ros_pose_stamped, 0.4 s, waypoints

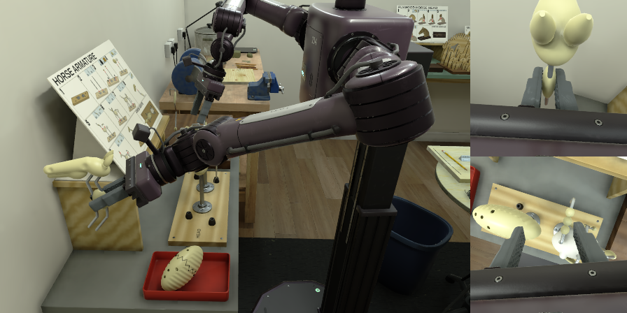R 437 -103 279, 37 13 -92, 31 -95 -1, 60. L 612 352 294, 89 17 -42, 19 -98 0, 14. Base. Camera 390 921 705, -6 -87 -49, -100 6 2
right_pose: {position: {x: 0.4368, y: -0.1031, z: 0.2787}, orientation: {x: -0.968, y: -0.155, z: -0.195, w: 0.036}}
right_gripper: {position: 0.0600}
left_pose: {position: {x: 0.6116, y: 0.3516, z: 0.2936}, orientation: {x: -0.837, y: -0.080, z: -0.538, w: 0.052}}
left_gripper: {position: 0.0140}
base: {forward: 0.0000, left: 0.0000, turn_left: 0.000}

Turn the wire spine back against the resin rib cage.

right_pose: {position: {x: 0.4389, y: -0.1189, z: 0.2881}, orientation: {x: -0.982, y: -0.019, z: -0.189, w: 0.005}}
right_gripper: {position: 0.0550}
left_pose: {position: {x: 0.6113, y: 0.3516, z: 0.2940}, orientation: {x: -0.837, y: -0.080, z: -0.538, w: 0.052}}
left_gripper: {position: 0.0001}
base: {forward: 0.0001, left: 0.0001, turn_left: 0.000}
